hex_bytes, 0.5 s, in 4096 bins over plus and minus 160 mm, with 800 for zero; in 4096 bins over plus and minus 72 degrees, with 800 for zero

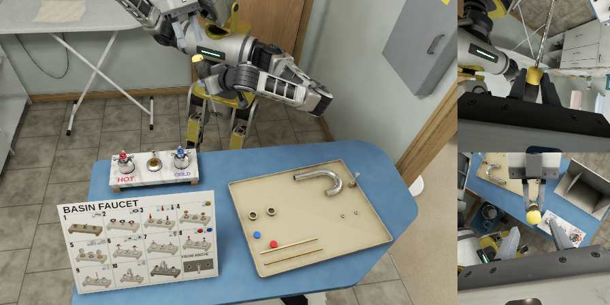R -87 532 880, 33 86 -40, -62 -12 -78, 55. L -42 640 827, -53 56 63, -77 0 -64, 26. Base. Camera 1040, 4 76 64, 100 -5 0

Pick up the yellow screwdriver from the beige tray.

803808A7E8077F580280E800800800800800800FFF800800800
